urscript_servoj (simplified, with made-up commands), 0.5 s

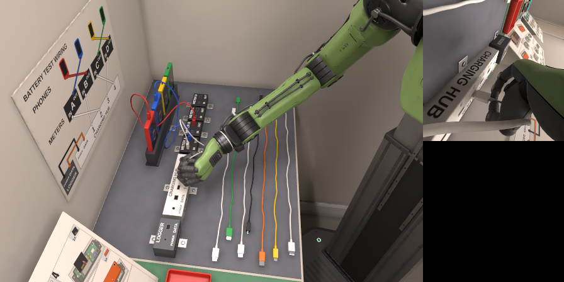R joints -19 30 96 -5 -52, 472 -369 71, 73 -59 -33, 60 79 -9, 0, tips 18 38 105, 21 51 107, 6 45 63, -10 43 55. Torso joints 819. Base. Camera 703 194 824, -36 -59 -73, -85 52 0
servoj([-0.3303, 0.5233, 1.6708, -0.0941, -0.9058])
rq_move(255)
set_thumb([0.018, 0.038, 0.105])
set_index([0.021, 0.051, 0.107])
set_middle([0.006, 0.045, 0.063])
set_ring([-0.010, 0.043, 0.055])
set_torso([0.819])
set_base([0.000, 0.000, 0.0000])

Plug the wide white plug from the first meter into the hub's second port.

servoj([-0.3304, 0.5199, 1.6231, -0.0546, -0.9185])
rq_move(254)
set_thumb([0.019, 0.050, 0.100])
set_index([0.022, 0.040, 0.101])
set_middle([0.006, 0.044, 0.063])
set_ring([-0.010, 0.042, 0.056])
set_base([0.000, 0.000, -0.0008])
